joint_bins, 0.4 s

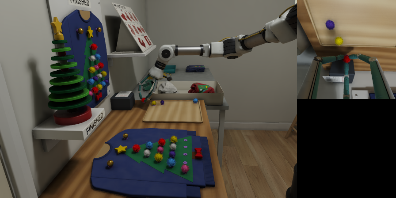R joints 51 56 -45 71 -115 65 124, 704 -442 879, 45 2 -89, 41 88 23, 21, tips 0 -16 199, 14 8 199, -16 9 199. Torso joints 387. Base. Camera 466 717 1281, 17 -93 -32, -98 -16 -6

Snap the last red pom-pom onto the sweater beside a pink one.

120 133 125 176 127 134 139 8 128 128 128 128 128 128 128 128 128 128 128 128 128
